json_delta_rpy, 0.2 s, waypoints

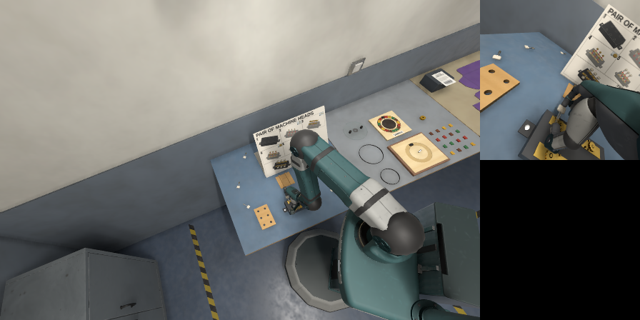R 346 -200 34, 12 13 -98, 61 -79 -3, 25, tips 17 20 106, 16 74 107, 6 45 63. Base. Camera 337 203 1205, 25 -43 -87, -95 -29 -13

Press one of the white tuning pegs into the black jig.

{"arm": {"position": {"x": 0.0, "y": 0.0, "z": -8.0}, "rotation": {"roll": -0.3, "pitch": 0.1, "yaw": 0.4}, "grip": 0.10, "thumb": {"thumb_x": 1.0, "thumb_y": 17.1, "thumb_z": -5.2}, "index": {"index_x": 3.0, "index_y": -16.9, "index_z": -5.8}, "middle": {"middle_x": 0.5, "middle_y": 0.0, "middle_z": -0.1}}, "base": {"forward": 0.1, "left": 0.0, "turn_left": 0.0}}
